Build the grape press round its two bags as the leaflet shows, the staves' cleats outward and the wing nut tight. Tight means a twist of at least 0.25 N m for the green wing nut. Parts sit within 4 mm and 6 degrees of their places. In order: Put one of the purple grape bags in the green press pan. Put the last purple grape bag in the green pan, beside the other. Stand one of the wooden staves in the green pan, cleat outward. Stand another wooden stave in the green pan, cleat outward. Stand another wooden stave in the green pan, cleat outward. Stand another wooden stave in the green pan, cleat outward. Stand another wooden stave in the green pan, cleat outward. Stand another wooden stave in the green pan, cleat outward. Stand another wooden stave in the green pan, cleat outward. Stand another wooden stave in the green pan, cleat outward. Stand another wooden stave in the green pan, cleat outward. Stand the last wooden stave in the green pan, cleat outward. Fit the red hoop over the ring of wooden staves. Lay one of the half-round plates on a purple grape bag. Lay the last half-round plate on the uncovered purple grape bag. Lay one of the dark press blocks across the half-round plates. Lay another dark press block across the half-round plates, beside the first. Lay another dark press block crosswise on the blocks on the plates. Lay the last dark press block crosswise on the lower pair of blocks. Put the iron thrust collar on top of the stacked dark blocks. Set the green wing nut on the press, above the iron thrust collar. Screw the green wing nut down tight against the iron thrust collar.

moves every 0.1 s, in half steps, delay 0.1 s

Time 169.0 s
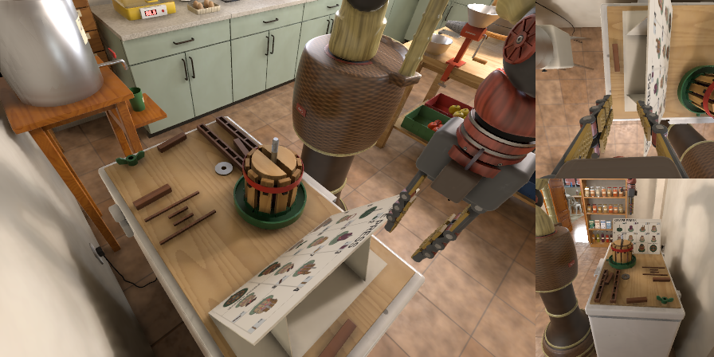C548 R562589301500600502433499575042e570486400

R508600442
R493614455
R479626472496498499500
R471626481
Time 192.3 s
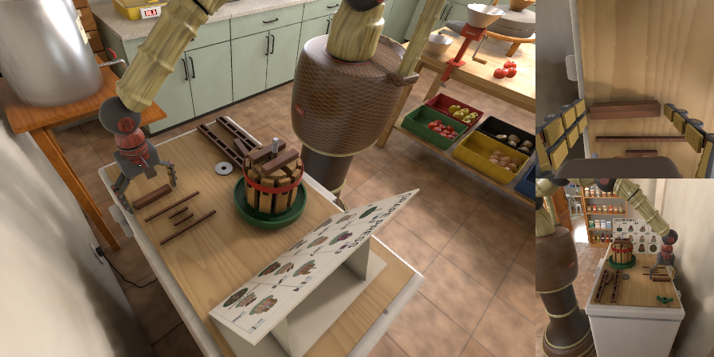C548 R425661377500600500573500569121e492527427

hold
hold
hold
hold
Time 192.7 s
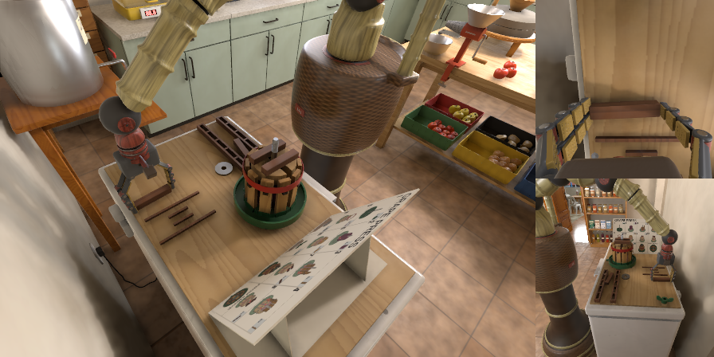C548 R425661377500600500573500569109e492527427

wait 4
R502496504
hold
hold
R506482503500498500500
R513468504500494500500
R534448502500480500500
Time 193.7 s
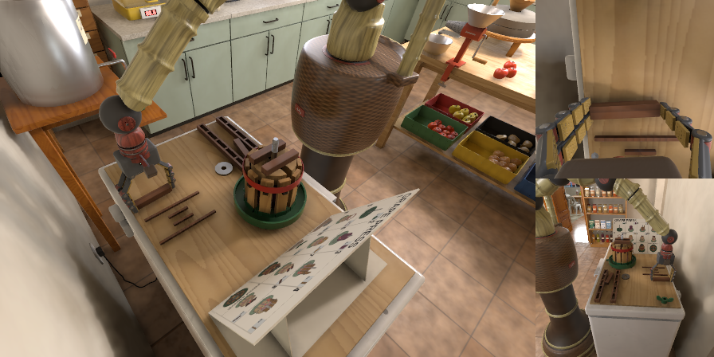C548 R426660377500600500572500569109e493526427

R559436501500464500500
R585420497500448500500
R599412497500438497500
R607410496500434497500
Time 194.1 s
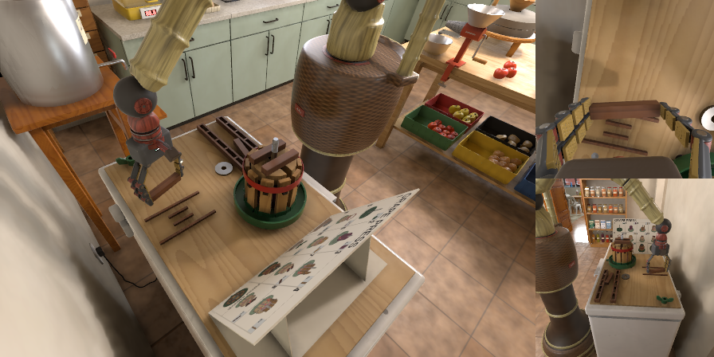C548 R439647377498600499550501586109e500511428

R606412498501434496500
R607412496503434497500
R607414493503436497500
R610416493501438499500
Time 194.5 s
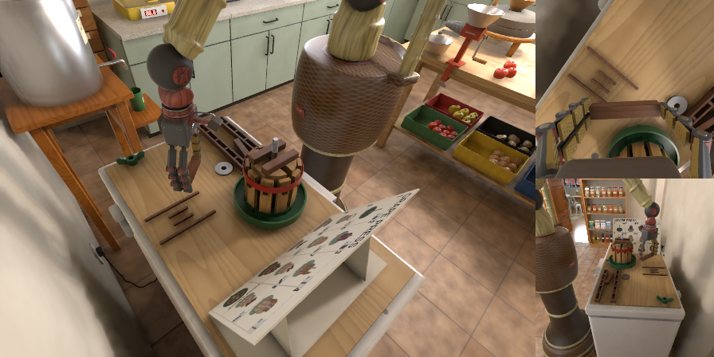C548 R460630376499600499506501600109e514491430

R610416496500438497500
R613420499501438496500
R618428503503440497500
R620448506503444497500
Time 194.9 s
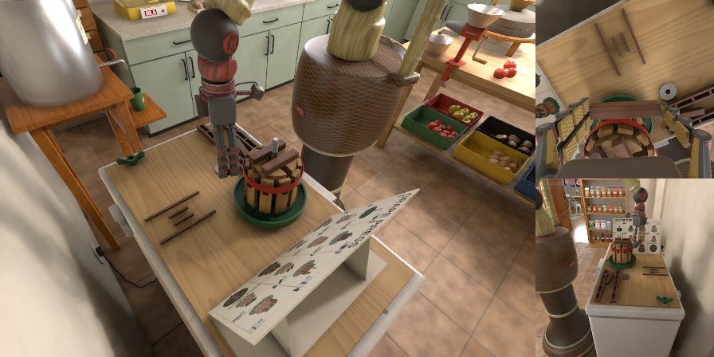C548 R483615374499600499464500593109e530475434

R618468509500450497500
R594488511500464497500
R563498509500478497500
R530502506
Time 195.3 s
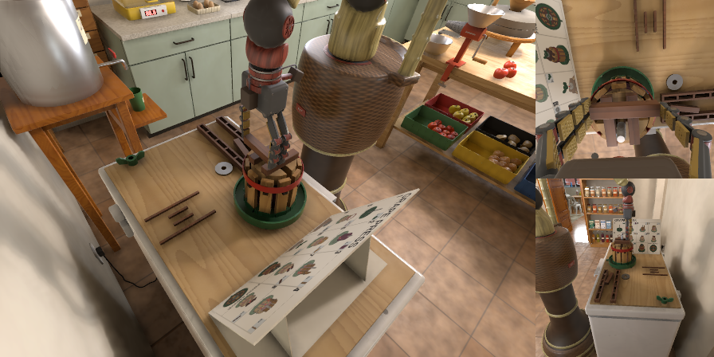C548 R504609376499600499437500578109e543466438

hold
hold
R501496501500500500500
hold
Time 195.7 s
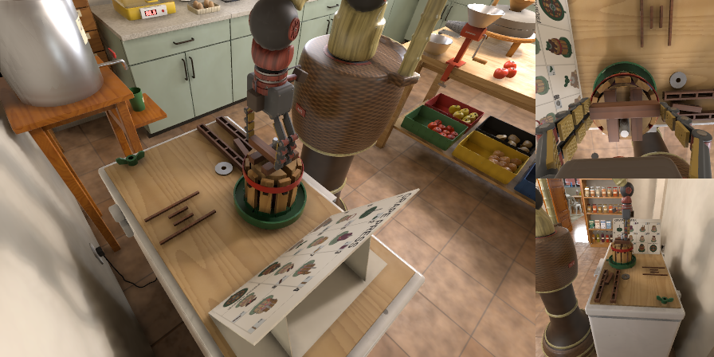C548 R506610376500600500435501576109e545465438

R507498504
R512506508
R513512509500498500500
R509514508
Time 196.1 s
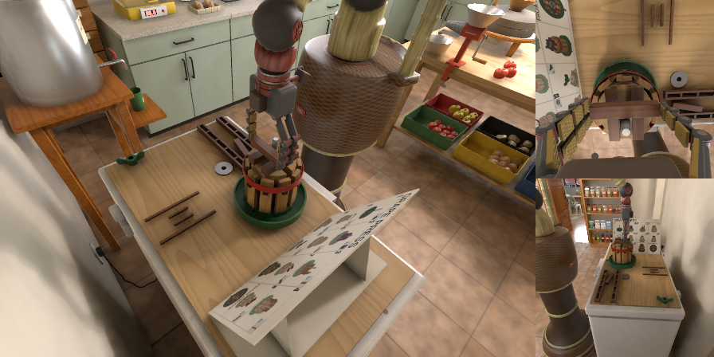C548 R507611376500600500435500576109e545465438

R504510504500500500511
hold
hold
R500496503
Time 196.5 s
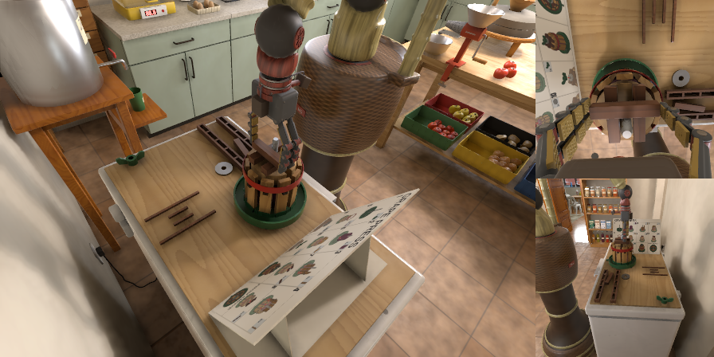C548 R508614376500600500435500576109e545467437

hold
hold
hold
hold
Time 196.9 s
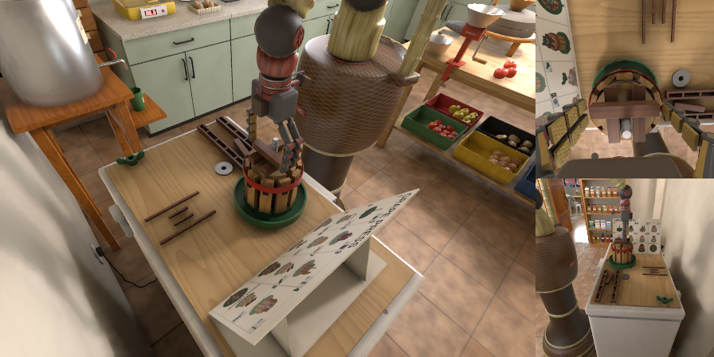C548 R508614376500600500435500576120e545467437

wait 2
R502480504
R499462507500500500503
R491448524500500500503
R483448553500500500503
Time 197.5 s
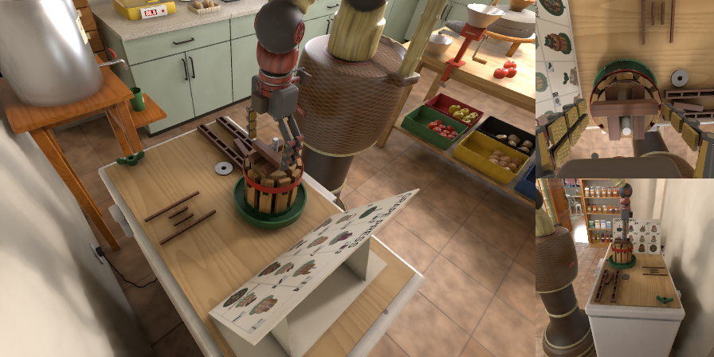C548 R508609377500600500435500576120e546463441

R472450586500500500503
R461456612
R458484625500502500500
R460516624500504500500
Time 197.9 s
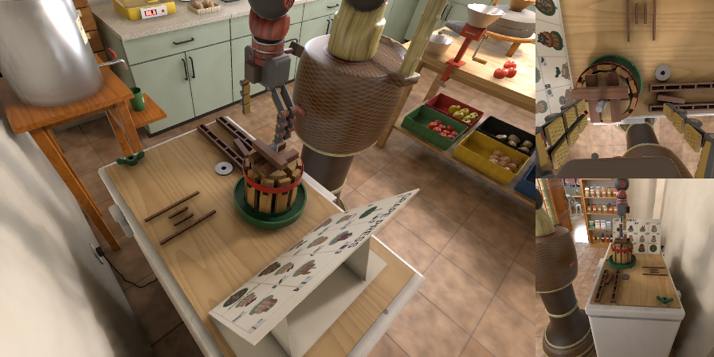C548 R503601391500600499435501576123e548458451

R467556614503504500500
R470582600503506500500
R473604582503508500500
R475616567501508501500
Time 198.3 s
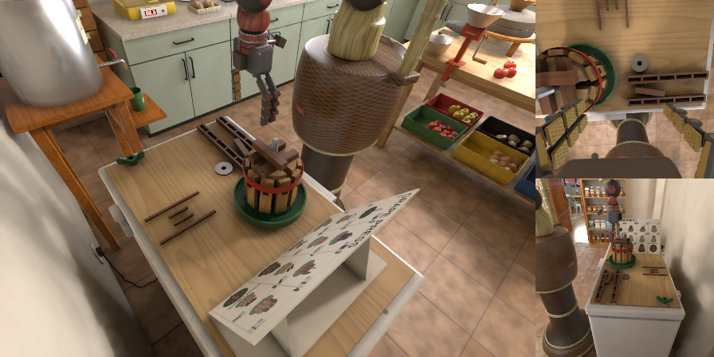C548 R495610414501600499437501578123e542459458

R481624556503508503500
R483626553502506504500
R486626550500506503500
R489620547
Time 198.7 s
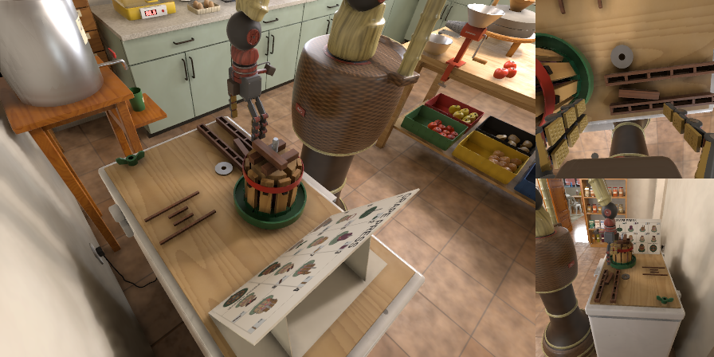C548 R490634425501600500442500581123e527471454

R491594539500504503500
R494562527
R498530514
R502510507499500501500
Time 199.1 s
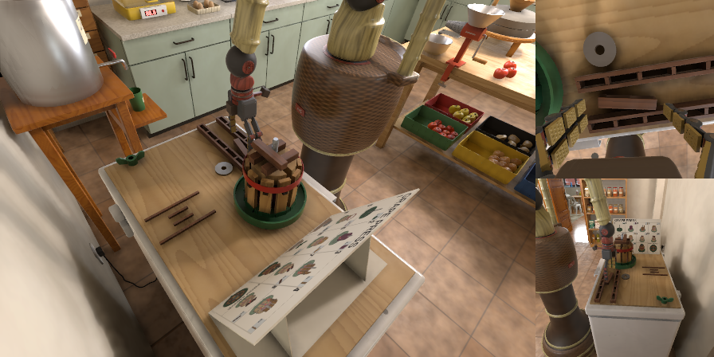C548 R488654433501600500444500583123e516485451

hold
hold
hold
hold
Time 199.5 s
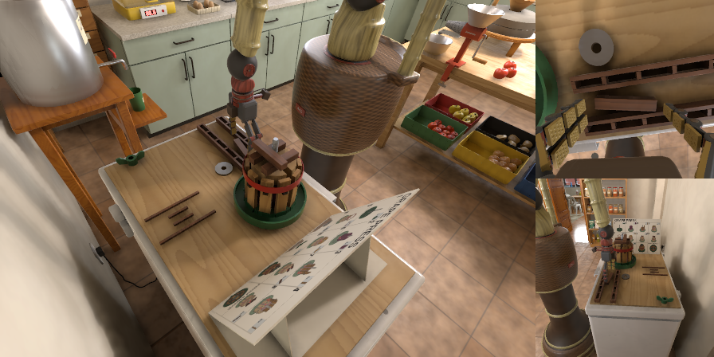C548 R488656433500600500444500583123e515487451

hold
R500498500
hold
hold
hold
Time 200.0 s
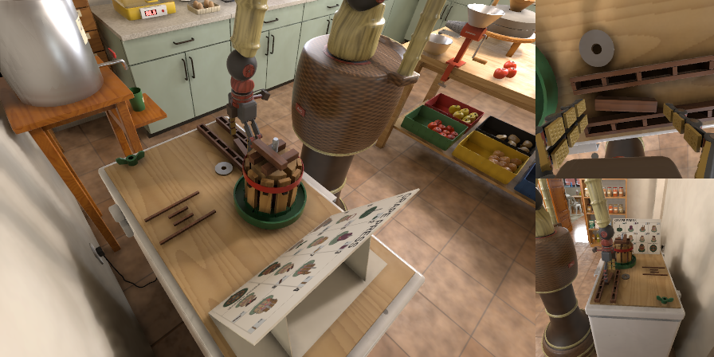C548 R488656433500600500444500583123e515487451

R499504504
R499512504500502500500
R500516506
R502516504
R502516504
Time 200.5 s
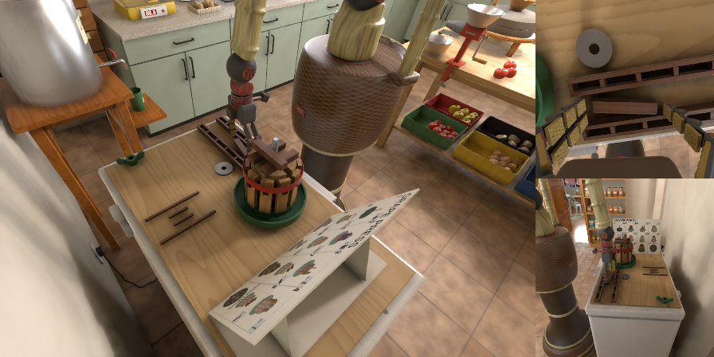C548 R487659434500600500444500583123e513490450

R500514503
R500508503
hold
hold
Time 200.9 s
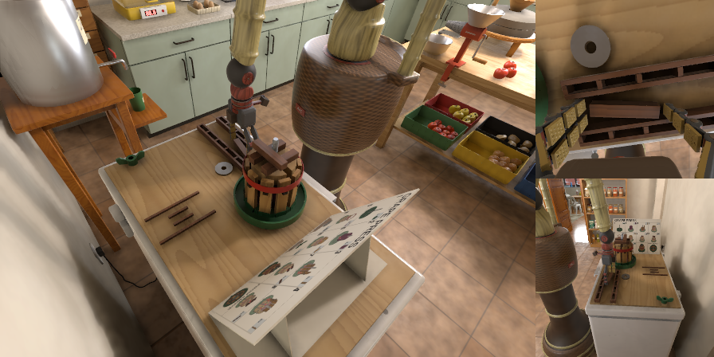C548 R487661434500600500444500583123e512492449

R501496501500500500473
hold
hold
hold
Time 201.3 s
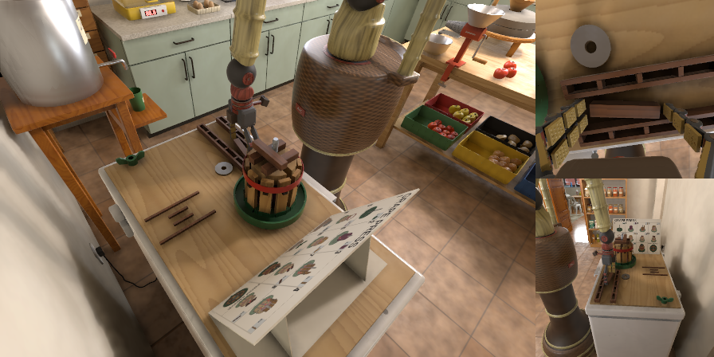C548 R487661434500600500445500583122e512492449

hold
hold
hold
hold
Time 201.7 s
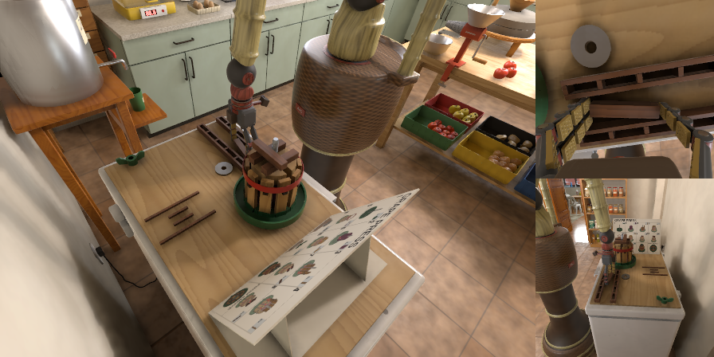C548 R487661433500600500444500583110e512492449

hold
hold
R500478503
R501458501
R506434497500498500500
